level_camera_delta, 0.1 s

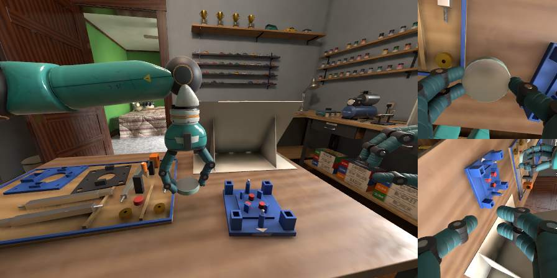R 312 125 229, -75 59 30, -55 -81 22, 22, tips 0 -20 146, 12 19 146, -12 19 146. L -50 200 291, 0 100 0, 97 0 23, 50, tips 0 33 145, 12 -34 147, -12 -33 147. Base. Head 19 17. Camera 284, 0 30 96, 100 0 0

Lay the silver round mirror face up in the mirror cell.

R500500500500500500499t500500499i500500500m500500500 L554504499500509500486t500484496i500513497m500513497 B500500500
